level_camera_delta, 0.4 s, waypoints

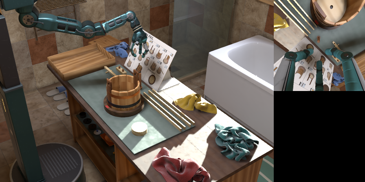R 4 1067 1971, -1 100 0, -78 -1 62, 39, tips 0 -29 153, 24 14 152, -24 14 153. Base. Camera 2184, -1 56 83, 100 1 0

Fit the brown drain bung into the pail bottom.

R503604498500441499501t500500500i500500500m500500500 B500500500
